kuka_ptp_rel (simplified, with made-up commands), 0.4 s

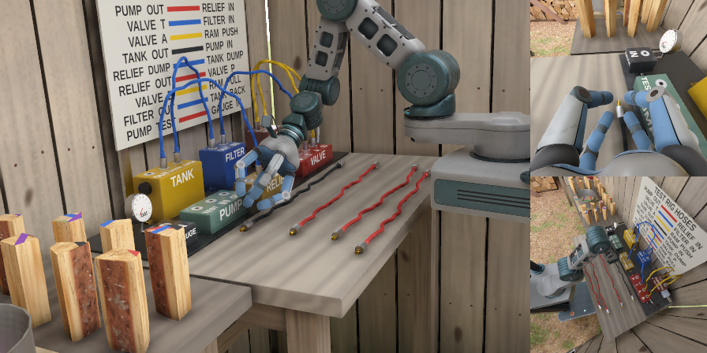R joints -12 4 40 131 -54 -2 54, 485 344 72, 1 81 -58, 75 -39 -54, 33, tips 0 -26 158, 26 0 157, 0 26 157, -26 0 158. Torso joints 582. Base. Camera -335 1281 445, 62 -74 -26, -78 -63 -7

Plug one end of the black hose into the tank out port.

PTP_REL {A1 2.00, A2 0.21, A3 10.52, A4 -4.00, A5 -5.06, A6 -2.72, A7 -6.60}
GRIP(33.4)
